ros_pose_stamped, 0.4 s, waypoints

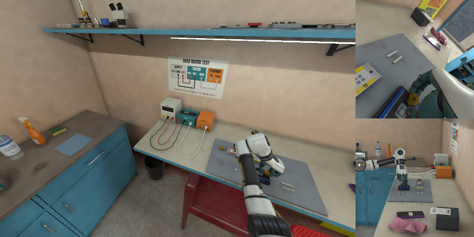R 505 -427 50, 0 1 -100, -17 -99 -1, 27, tips 14 25 124, 24 67 125, 7 67 125, -10 41 57, -22 41 52. Base. Camera 85 0 653, 82 3 -57, 4 -100 0
pose: {position: {x: 0.5053, y: -0.4270, z: 0.0502}, orientation: {x: -0.996, y: 0.085, z: 0.000, w: 0.003}}
gripper: {position: 0.0273}
thumb: {thumb_x: 0.0139, thumb_y: 0.0249, thumb_z: 0.1242}
index: {index_x: 0.0241, index_y: 0.0670, index_z: 0.1253}
middle: {middle_x: 0.0067, middle_y: 0.0674, middle_z: 0.1250}
ring: {ring_x: -0.0103, ring_y: 0.0415, ring_z: 0.0569}
little: {little_x: -0.0222, little_y: 0.0410, little_z: 0.0516}
base: {forward: 0.0000, left: 0.0000, turn_left: 0.000}

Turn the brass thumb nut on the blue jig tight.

pose: {position: {x: 0.5033, y: -0.4272, z: 0.0504}, orientation: {x: -0.934, y: -0.356, z: -0.002, w: 0.003}}
gripper: {position: 0.0274}
thumb: {thumb_x: 0.0149, thumb_y: 0.0248, thumb_z: 0.1243}
index: {index_x: 0.0240, index_y: 0.0673, index_z: 0.1253}
middle: {middle_x: 0.0067, middle_y: 0.0684, middle_z: 0.1250}
ring: {ring_x: -0.0103, ring_y: 0.0412, ring_z: 0.0608}
little: {little_x: -0.0212, little_y: 0.0388, little_z: 0.0553}
base: {forward: -0.0001, left: 0.0000, turn_left: 0.001}
